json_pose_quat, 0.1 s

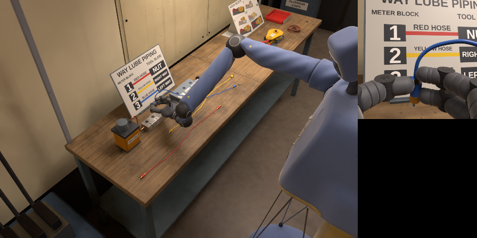R 1002 2 119, 98 -17 -9, -17 -99 -3, 3, tips 0 -15 159, 15 8 162, -15 13 160. Base. Camera 3 1018 1294, 46 -57 -68, -79 -61 -2
{"arm": {"position": [1.002, 0.002, 0.119], "rotation": [0.047, 0.733, -0.072, 0.675], "gripper": 0.003, "thumb": [0.000, -0.015, 0.159], "index": [0.015, 0.008, 0.162], "middle": [-0.015, 0.013, 0.160]}, "base": [0.000, 0.000, 0.000]}

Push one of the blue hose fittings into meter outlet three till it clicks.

{"arm": {"position": [1.004, 0.001, 0.117], "rotation": [0.058, 0.716, -0.069, 0.693], "gripper": 0.000, "thumb": [0.000, 0.002, 0.147], "index": [0.015, -0.008, 0.151], "middle": [-0.015, -0.002, 0.152]}}
